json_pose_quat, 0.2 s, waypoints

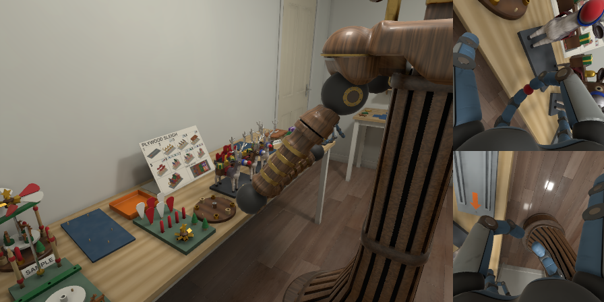R 342 -484 181, 0 1 -100, -87 49 1, 28, tips 0 -24 163, 144 0 160, -1 24 163, -146 0 158. L 453 -4 95, 75 9 -65, 58 38 72, 15, tips 0 17 163, 126 0 171, 0 -18 163, -127 0 171. Base. Camera -135 1078 711, 58 -74 -35, -79 -61 -2
{"right": {"position": [0.342, -0.484, 0.181], "rotation": [0.001, -0.503, 0.864, 0.005], "gripper": 0.028, "thumb": [0.000, -0.024, 0.163], "index": [0.144, 0.000, 0.160], "middle": [-0.001, 0.024, 0.163], "ring": [-0.146, 0.000, 0.158]}, "left": {"position": [0.453, -0.004, 0.095], "rotation": [0.319, 0.491, 0.766, 0.266], "gripper": 0.015, "thumb": [0.000, 0.017, 0.163], "index": [0.126, 0.000, 0.171], "middle": [0.000, -0.018, 0.163], "ring": [-0.127, 0.000, 0.171]}, "base": [0.000, 0.000, 0.000]}

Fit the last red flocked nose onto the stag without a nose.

{"right": {"position": [0.343, -0.484, 0.181], "rotation": [0.003, -0.503, 0.865, 0.007], "thumb": [0.000, -0.023, 0.163], "index": [0.146, 0.000, 0.158], "ring": [-0.145, 0.000, 0.158]}, "left": {"position": [0.461, -0.046, 0.107], "rotation": [0.386, 0.445, 0.753, 0.293], "gripper": 0.001, "thumb": [0.000, 0.014, 0.161], "index": [0.126, 0.000, 0.172], "middle": [0.000, -0.013, 0.161], "ring": [-0.126, 0.000, 0.171]}}
